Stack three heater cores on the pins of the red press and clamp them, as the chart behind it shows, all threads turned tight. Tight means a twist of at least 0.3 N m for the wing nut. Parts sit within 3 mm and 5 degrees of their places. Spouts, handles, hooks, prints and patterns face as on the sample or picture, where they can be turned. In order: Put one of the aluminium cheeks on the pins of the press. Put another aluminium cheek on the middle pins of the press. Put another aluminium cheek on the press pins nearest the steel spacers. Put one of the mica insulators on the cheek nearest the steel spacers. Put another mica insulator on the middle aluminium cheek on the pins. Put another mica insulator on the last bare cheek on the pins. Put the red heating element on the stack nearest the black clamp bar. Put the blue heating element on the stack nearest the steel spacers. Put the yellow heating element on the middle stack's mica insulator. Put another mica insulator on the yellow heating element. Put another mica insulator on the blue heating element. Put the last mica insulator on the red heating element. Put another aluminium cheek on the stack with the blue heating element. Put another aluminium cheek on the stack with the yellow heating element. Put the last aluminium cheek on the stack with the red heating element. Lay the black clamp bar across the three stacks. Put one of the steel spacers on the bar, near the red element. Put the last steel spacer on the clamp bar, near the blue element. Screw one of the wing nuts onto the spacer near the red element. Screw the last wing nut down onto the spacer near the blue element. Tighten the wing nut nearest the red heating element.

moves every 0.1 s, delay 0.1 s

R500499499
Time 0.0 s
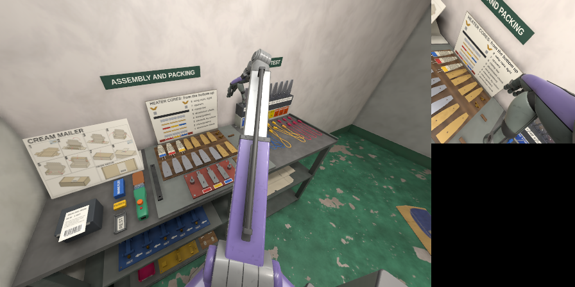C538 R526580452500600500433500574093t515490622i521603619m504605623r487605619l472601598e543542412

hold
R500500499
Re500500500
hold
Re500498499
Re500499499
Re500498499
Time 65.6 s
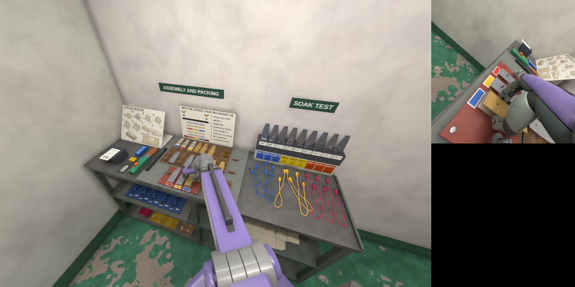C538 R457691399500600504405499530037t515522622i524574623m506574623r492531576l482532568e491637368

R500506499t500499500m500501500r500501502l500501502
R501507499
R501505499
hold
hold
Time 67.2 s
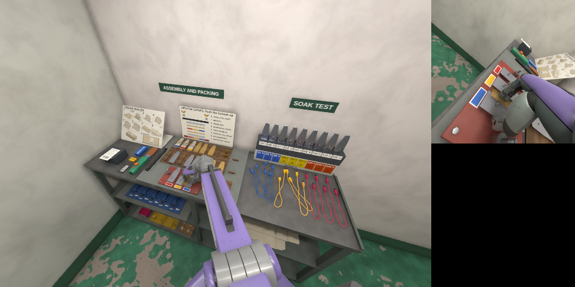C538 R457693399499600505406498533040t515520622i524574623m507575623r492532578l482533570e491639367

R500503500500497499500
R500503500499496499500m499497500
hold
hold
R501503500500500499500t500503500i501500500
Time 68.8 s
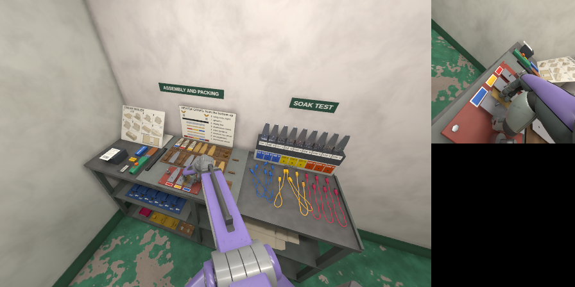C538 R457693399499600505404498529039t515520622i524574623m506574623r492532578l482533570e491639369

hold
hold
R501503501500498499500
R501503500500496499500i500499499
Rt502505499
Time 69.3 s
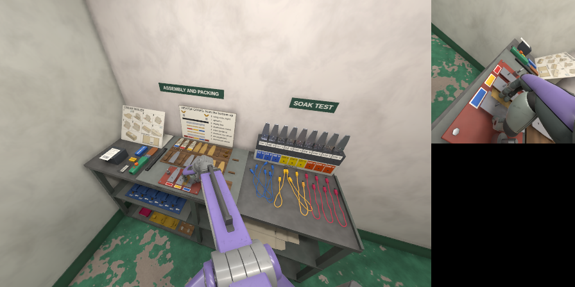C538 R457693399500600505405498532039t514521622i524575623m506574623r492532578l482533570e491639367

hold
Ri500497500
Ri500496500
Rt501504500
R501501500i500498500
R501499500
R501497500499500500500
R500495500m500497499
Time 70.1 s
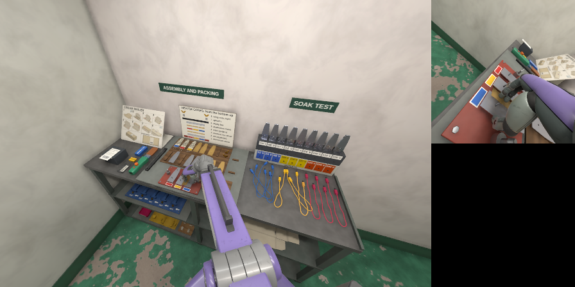C538 R457692399500600505405499530037t515521622i524573623m506574623r492532578l482533570e491638368

R500493500498500500500
R500492500t500498500i500502500m500502500
R501491500498500500500t499494500i500505500m500507500
R501490501498500500500t499493500
R500490501498500500500m500504500
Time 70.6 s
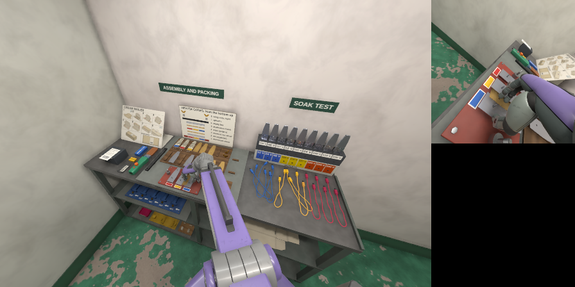C538 R457689399500600502405499531040t515521622i524575623m506575622r492532578l482533570e491635369

R500491500498500500500t500498500
R500494500
hold
hold
hold
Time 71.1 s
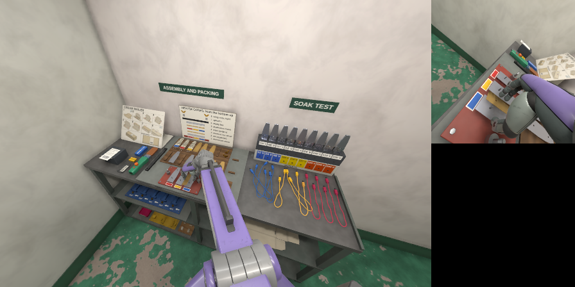C538 R457686399500600500405500531045t515518622i524577623m506578622r492532578l482533570e491633370

R502499507502500498500
R503499516504500496500
R505499525506500493500
R507499529507500493500
R510500531508500493500
R512501531509500494500
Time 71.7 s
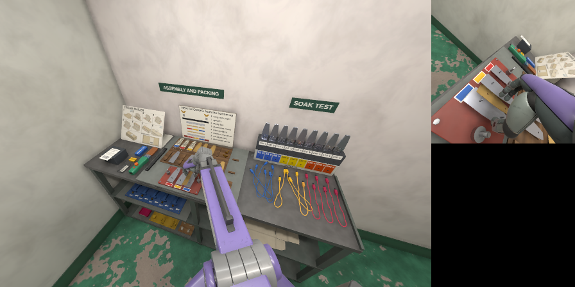C538 R459686408507600507405505531045t515518622i524577623m506578622r492532578l482533570e489632375

R513502530509500495500
R513503528509500496500
R511508522507500497500
R507512515505500498500
R503513507
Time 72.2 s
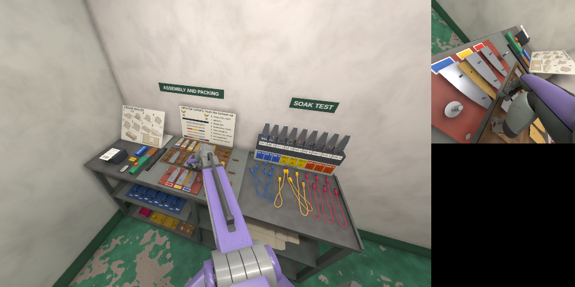C538 R465687422515597520405508532045t515518622i524577623m506578622r492532578l482533570e491633382

R501511502501500499500
R500508499
R500506498
R500504496499500501500
R499501494497500501500
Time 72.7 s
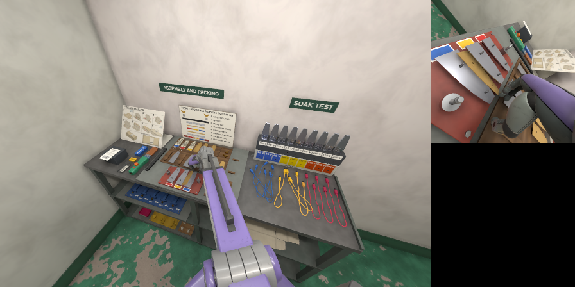C538 R466693424516596522406509532045t515518622i524577623m506578622r492532578l482533570e491638383

R498500492496500501500m500500501
R497499491496500501500
R497499491496500502500
R497499491496500502500
R498500491495500502500
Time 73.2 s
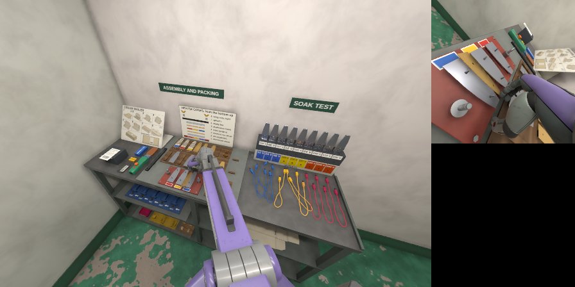C538 R465693420514598516405509531045t515517622i524577623m506578623r492532578l482533570e491637382

R498500490495500501500
R498500491495500501500
R497499491496500501500
R497499491496500502500
R498499491496500502500
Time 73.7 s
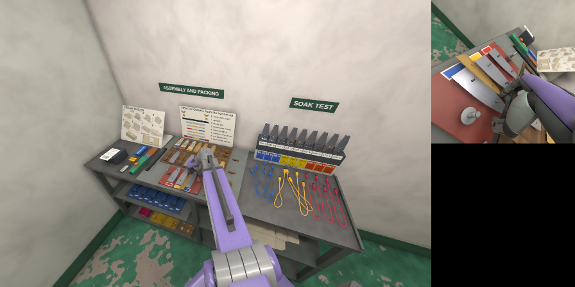C538 R463693415512599509405509531045t515517622i524577623m506577623r492532578l482533570e490637382

R498500491495501502500
R498500492496501501500
R499500494
hold
hold
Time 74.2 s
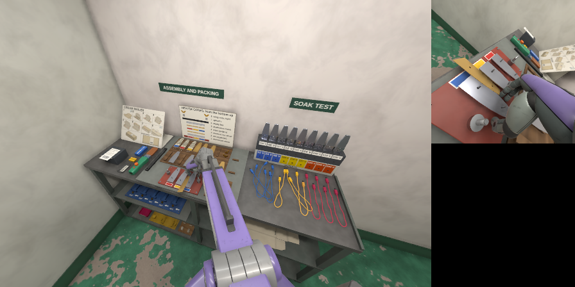C538 R462693411510599503405509531045t515518622i524577623m506577623r492532578l482533570e490637381

hold
R499499498
R499499496
R498499494
R499499494
R500496497
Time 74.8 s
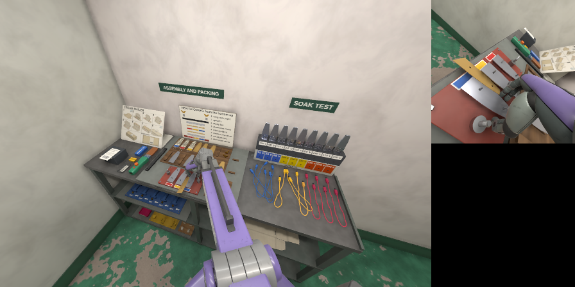C538 R462693410510599503405509531045t515518622i524577623m506577623r492532578l482533570e490637380

R500491500
R498485502
R494482500499500500500
R490484494498500498500
R486488485497500496500
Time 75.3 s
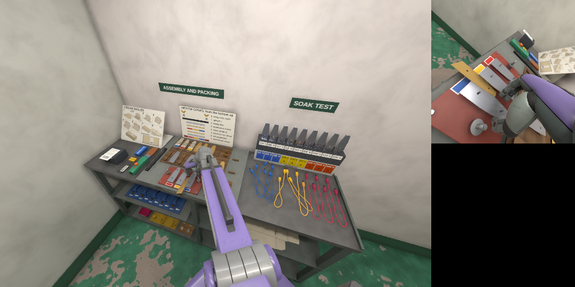C538 R460689410510599502405509531045t515518622i524577623m506577623r492532578l482533570e489633379

R481493474496500493500
R479496465495500491500
R477498459494500489500
R477500459493501488500
R477503464493500488500
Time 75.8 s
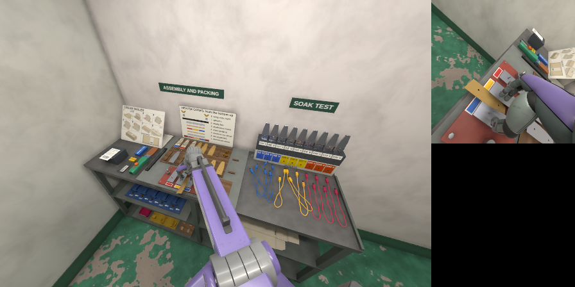C538 R452685397522597496407522530045t515518622i524577623m506577623r492532578l482533570e477628371

R479505472493500490500
R483508483493500492500
R488510491494500494500
R494510496496500496500
R499507498498500498500
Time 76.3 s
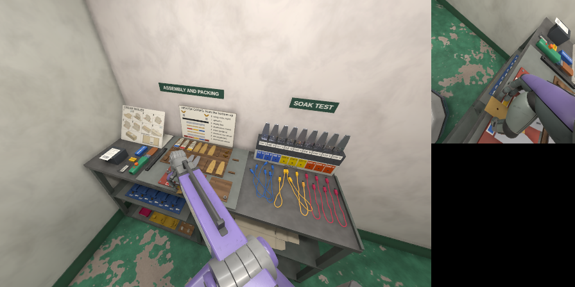C538 R443689384539591485413541526045t515518622i524577623m506577623r492532578l482533570e462630366

R501504499
hold
hold
hold
R501500500500500501500t500497500i500504500m500503499
R502501500500501501500
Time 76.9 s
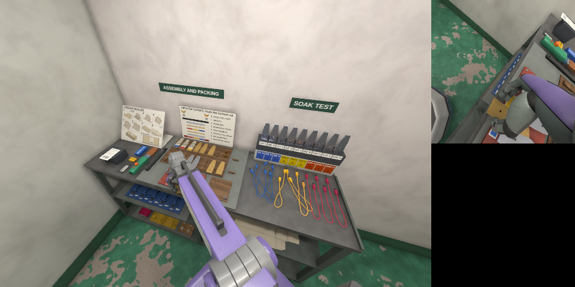C538 R443690384539591484413542526046t515517622i524578623m506578623r492532578l482533570e462631367

R502502500500501501500m500503500
R503504499500501501500
R503505499
R504506499t500502500i500497500m500498500
R503506499m500499500
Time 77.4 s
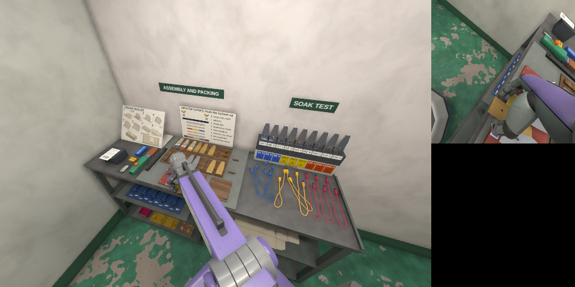C538 R444692383538591483413541527051t515515622i524581623m506581623r492532578l482533570e463632366

R503505498t501508499i500495500m500496499r500499498l501499499
R502503499t501513498i499493500m500494499r500499496l501499497
Rt501517496i499491499m500492498r500499496l502499496
Rt501512497m500494499r500499496l502499496
Rt500506499i500495500m500495500r500499496l501499496
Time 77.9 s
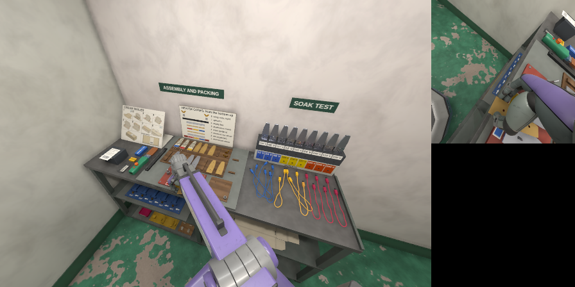C538 R445694383538591483413541527030t516528620i523572622m506574622r492531575l483532566e464634366

Rt500502500i500498500m500497500r500499496l501499496
Rt499500500m500499500
Rt499498501i500502501r500500499l501500500
Rt499496501i501504501m500500501r500501503l500500503
Rt499495502i501505501m500501501r500500505l499502507
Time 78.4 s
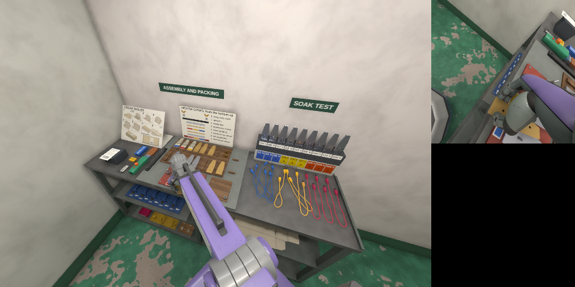C538 R445694383538591483413541527031t516526621i523571623m506573622r492530572l484530563e464634366

Rt499495501r500500505l499502507
Rr499501503
Rt500498500
Rl500500502
Ri500499500
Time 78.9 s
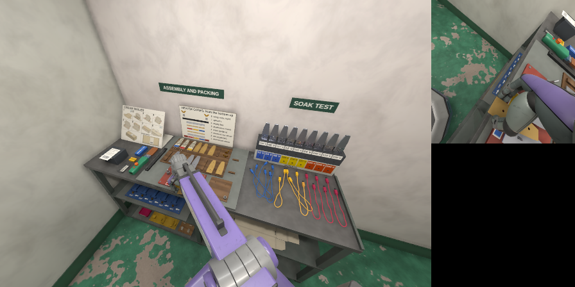C538 R445694383538591483413541527038t515521622i524574623m506574623r491531578l482532570e464634366

Rt500497500i500503500m500503500
Rt500494500i500506500m500506500
Rt500495500
Rm500505500
hold
Rm500504500
Rm500505501
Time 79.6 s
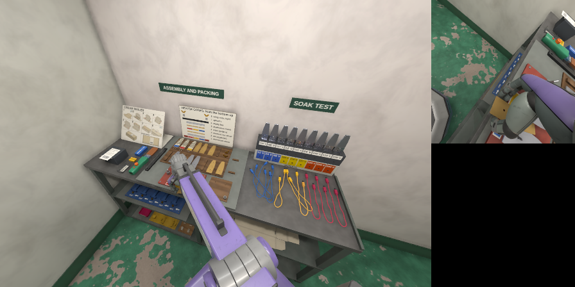C538 R445694383538591483413541527048t515516622i524580623m506578622r491531578l482532570e464634366

hold
hold
Rm500505501
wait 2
R501500500500498501500t500502500i500502500m500501501
R502501500499496501500i500499500m500500501
R503501500499496501500i500499500
R503501500499496501500
Rm500501500
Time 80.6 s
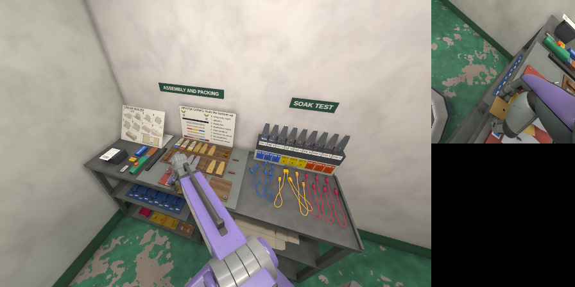C538 R445694383537591484411540523046t515517622i524579623m506577623r491531578l482532570e465634367

hold
hold
Rt500502500m500499500
Rt500503500m500497500
Rt500503500
Rt500501500i500503500m500499500
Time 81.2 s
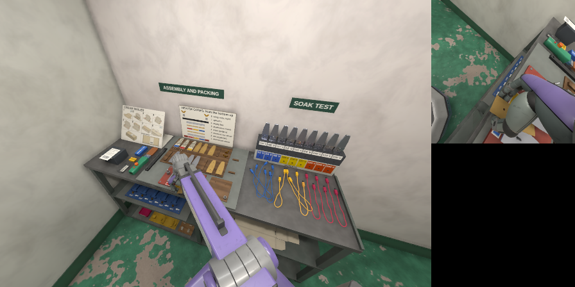C538 R445694383537592485411540522043t515519622i524579623m506575623r491531578l482532570e465634367

Rt500502500i500502500r500499497l501500498
Rr500499496
Rl501500497
Rt500502499m500499500r500499497
Rr500500497
